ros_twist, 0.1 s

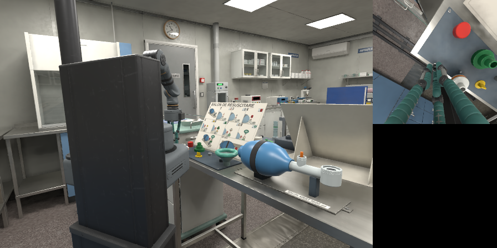R 523 171 924, 0 0 -100, 74 -68 0, 14. Base. Camera -453 -357 1199, 90 41 -15, 41 -91 -4

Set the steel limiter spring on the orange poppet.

twist: {linear: {x: 0.001, y: 0.001, z: 0.090}, angular: {x: 0.00, y: 0.00, z: 0.00}}
gripper: {position: 0.010}
cmd_vel: {linear: {x: 0.000, y: 0.000}, angular: {z: 0.00}}
